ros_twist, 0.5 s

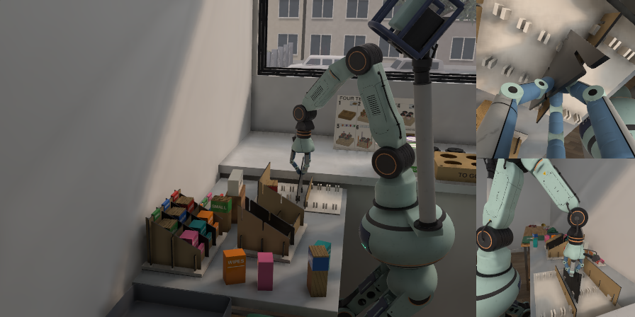R 274 -239 112, 0 0 -100, -98 18 0, 0, tips 0 -10 146, 4 4 146, -6 5 144. Base. Camera 451 1712 750, 4 -96 -29, -100 -5 1

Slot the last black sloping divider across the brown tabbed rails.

twist: {linear: {x: 0.000, y: 0.003, z: 0.057}, angular: {x: 0.00, y: 0.00, z: 0.01}}
gripper: {position: 0.021}
thumb: {thumb_x: 0.000, thumb_y: 0.006, thumb_z: -0.005}
index: {index_x: -0.007, index_y: -0.004, index_z: -0.008}
middle: {middle_x: 0.007, middle_y: -0.005, middle_z: -0.007}
cmd_vel: {linear: {x: 0.000, y: 0.000}, angular: {z: 0.000}}
